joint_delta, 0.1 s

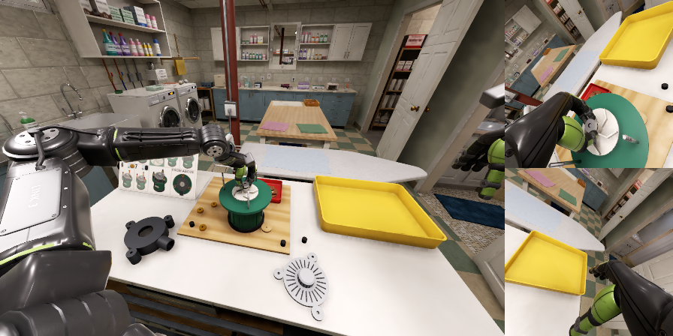R joints 119 43 -93 83 -96 81 -138, 577 -238 1209, -1 0 -100, 100 -4 -1, 96, tips 15 -12 123, 21 106 124, 4 106 125, -13 107 122, -28 104 102. L joints 125 64 -122 112 80 -56 42, 500 281 1054, -1 1 -100, -98 17 1, 17, tips 15 -31 124, 24 -63 125, 5 -63 125, -10 -42 56, -22 -42 51. Torso joints 434. Base. Camera 101 43 1423, 74 39 -55, 47 -88 0

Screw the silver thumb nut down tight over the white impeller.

R500500500499500500499500 L459520536439666549178485t501481493i499508498m500510496r500500500l500500500 B500500500
